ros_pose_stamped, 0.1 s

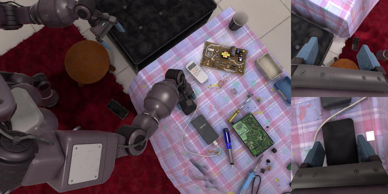R 791 -389 22, 0 -67 -75, -100 0 0, 74. L 681 31 151, 21 -68 -70, -95 -30 1, 90. Camera 563 -362 1058, 8 10 -99, 80 -59 0
right_pose: {position: {x: 0.7906, y: -0.3886, z: 0.0218}, orientation: {x: 0.659, y: -0.663, z: 0.252, w: 0.251}}
right_gripper: {position: 0.0740}
left_pose: {position: {x: 0.6812, y: 0.0306, z: 0.1505}, orientation: {x: 0.746, y: -0.543, z: 0.310, w: 0.231}}
left_gripper: {position: 0.0897}

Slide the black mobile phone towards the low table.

right_pose: {position: {x: 0.7906, y: -0.3887, z: 0.0216}, orientation: {x: 0.659, y: -0.663, z: 0.252, w: 0.251}}
right_gripper: {position: 0.0608}
left_pose: {position: {x: 0.6812, y: 0.0306, z: 0.1504}, orientation: {x: 0.746, y: -0.543, z: 0.310, w: 0.231}}
